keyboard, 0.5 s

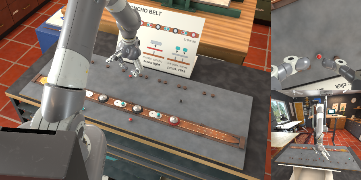R -24 885 967, 0 100 -1, -73 0 69, 24, tips 0 -24 157, 30 122 159, 0 23 160, -30 125 157. Base. Camera 958, 0 73 69, 100 -1 0

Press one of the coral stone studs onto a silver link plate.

> d2 f19 w16 q8 x1
